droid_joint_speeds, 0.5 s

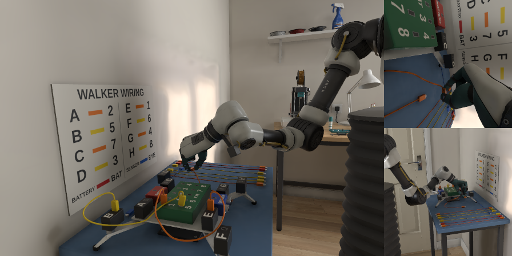R joints 20 15 85 -29 -81 14, 479 -464 80, -29 -49 -82, 87 -49 -1, 2, tips 16 34 125, 17 57 126, 6 45 63, -10 43 56, -22 42 51. Torso joints 370. Base. Camera 903 97 324, -60 -78 -16, -79 61 -4

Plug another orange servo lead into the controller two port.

[-0.25, 0.21, -0.07, 0.19, 0.20, 0.33, 1.00, 0.000, 0.000, 0.000, 0.000, 0.000, 0.000, 0.000, 0.000, 0.000, 0.000, 0.000, 0.000, 0.000, 0.000, 0.000, 0.000, 0.000, 0.000, 0.000]
